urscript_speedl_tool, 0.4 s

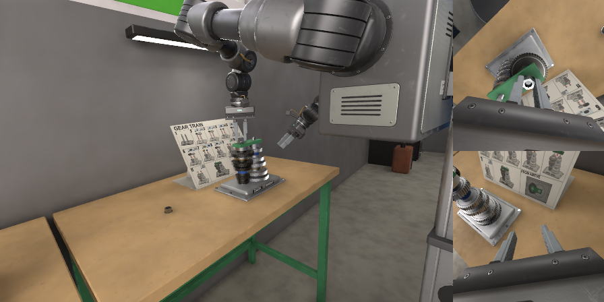R 258 225 1087, -71 71 1, 0 0 100, 51. L 48 144 871, 0 100 0, -100 0 6, 21. Base. Camera 358, -1 22 98, 100 6 0

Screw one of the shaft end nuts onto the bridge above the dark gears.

speedl(in_tool([0.000, 0.000, 0.000, 0.00, 0.00, 0.00]), a=5) # right
rq_move(137) # right
speedl(in_tool([0.000, 0.000, 0.000, 0.00, 0.00, 0.72]), a=5) # left
rq_move(254) # left
set_base([0.000, 0.000, 0.000])
